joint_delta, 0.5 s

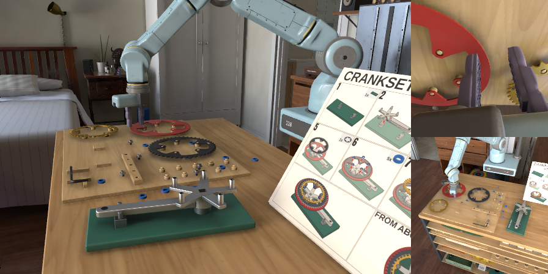R joints 24 56 11 80 -26 52 -129, 640 -187 890, 0 1 -100, 96 28 1, 28. Torso joints 580. Base. Camera 822 866 1156, -34 -89 -29, -93 35 1

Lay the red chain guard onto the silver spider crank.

R533526487467510501509500 B500500500
